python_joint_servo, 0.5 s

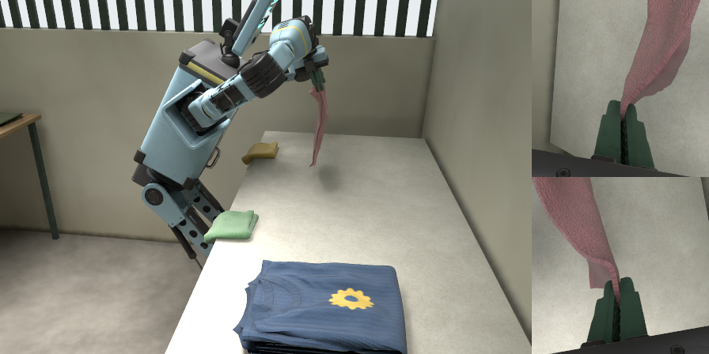R joints 154 37 -85 110 109 -91 -10, 449 -115 1179, 35 15 -93, 94 -9 34, 3. L joints 120 30 -48 120 82 -115 -16, 456 118 1151, 48 -17 -86, -86 9 -50, 3. Torso joints 384. Base. Camera 454 -1663 1540, -11 90 -41, 99 12 0
right.servo_j([2.687, 0.652, -1.475, 1.924, 1.895, -1.583, -0.175])
right.gripper.move(0.003)
left.servo_j([2.098, 0.520, -0.841, 2.094, 1.437, -2.007, -0.276])
left.gripper.move(0.003)
torso.move(0.384)
base.move(0.000, 0.000, 0.000)

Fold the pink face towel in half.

right.servo_j([2.662, 0.683, -1.454, 1.970, 1.897, -1.545, -0.228])
right.gripper.move(0.000)
left.servo_j([2.203, 0.562, -0.896, 2.010, 1.619, -2.015, -0.196])
left.gripper.move(0.000)
